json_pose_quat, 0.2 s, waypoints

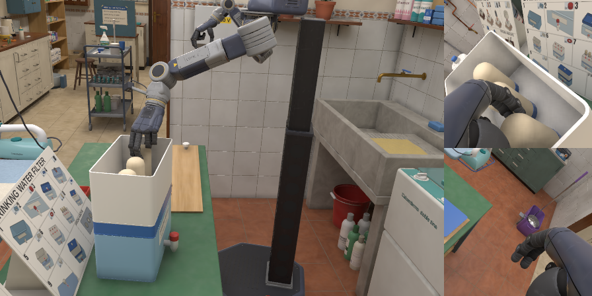R 386 -335 475, 0 0 -100, 94 33 0, 53, tips 15 13 124, 24 81 126, 7 81 125, -10 40 66, -21 39 59. L 357 623 285, 0 0 -100, -12 -99 0, 42, tips 16 -18 124, 24 -75 125, 6 -75 125, -10 -41 59, -22 -40 53. Base. Camera -23 1652 740, 13 -92 -37, -98 -16 6
{"right": {"position": [0.386, -0.335, 0.475], "rotation": [0.002, 0.577, 0.817, 0.000], "gripper": 0.053, "thumb": [0.015, 0.013, 0.124], "index": [0.024, 0.081, 0.126], "middle": [0.007, 0.081, 0.125], "ring": [-0.010, 0.040, 0.066], "little": [-0.021, 0.039, 0.059]}, "left": {"position": [0.357, 0.623, 0.285], "rotation": [0.002, 0.998, -0.063, -0.002], "gripper": 0.042, "thumb": [0.016, -0.018, 0.124], "index": [0.024, -0.075, 0.125], "middle": [0.006, -0.075, 0.125], "ring": [-0.010, -0.041, 0.059], "little": [-0.022, -0.040, 0.053]}, "base": [0.000, 0.000, 0.000]}

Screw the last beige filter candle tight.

{"right": {"position": [0.386, -0.336, 0.475], "index": [0.025, 0.081, 0.126], "little": [-0.021, 0.040, 0.059]}, "left": {"position": [0.357, 0.624, 0.285], "rotation": [-0.001, 0.961, -0.277, 0.003], "gripper": 0.027, "thumb": [0.016, -0.034, 0.121], "index": [0.023, -0.066, 0.123], "middle": [0.006, -0.067, 0.123], "ring": [-0.010, -0.042, 0.057], "little": [-0.022, -0.041, 0.051]}}
